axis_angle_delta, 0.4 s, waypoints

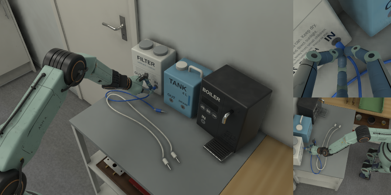R 670 325 62, 80 -1 -61, -52 -51 -68, 4, tips 0 -6 144, 10 7 146, -9 6 145. Camera 132 -526 943, 38 63 -68, 83 -55 -4

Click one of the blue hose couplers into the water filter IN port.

position: 0.5 0.2 -0.2; rotation: -0.95 -0.31 0.00 5.3; gripper: 0.0; thumb: 0.0 -0.1 0.0; index: -0.5 -0.4 -0.3; middle: 0.5 -0.3 -0.2
